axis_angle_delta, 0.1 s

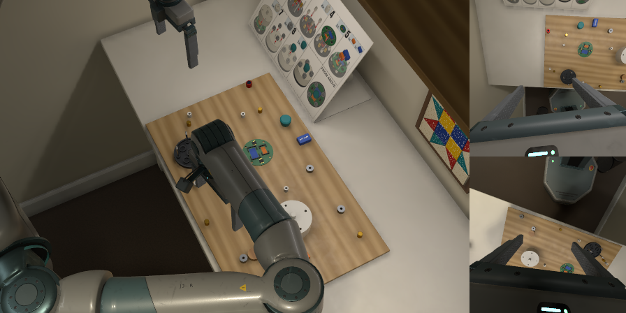R 495 -169 227, 0 0 -100, 0 100 0, 128. L 653 212 304, 0 0 -100, 0 -100 0, 128. Base. Camera 146 -739 1534, 30 42 -86, 79 -61 -2

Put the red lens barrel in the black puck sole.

right position: 0.0 0.0 0.0; rotation: -0.27 -0.93 -0.25 0.1
left position: -1.6 -1.5 0.0; rotation: -0.73 0.68 -0.01 0.2
base: 1.1 1.0 0.0
